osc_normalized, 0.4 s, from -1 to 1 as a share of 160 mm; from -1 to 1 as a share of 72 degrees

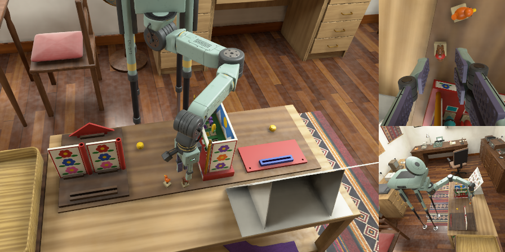R 797 29 836, 0 1 -100, -95 -31 0, 32. Base. Camera 1439 -100 1782, -66 14 -74, 15 99 5

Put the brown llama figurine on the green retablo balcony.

[0.014, 0.012, -0.118, 0.001, 0.000, -0.007, 0.46, 0.000, 0.000, 0.000]
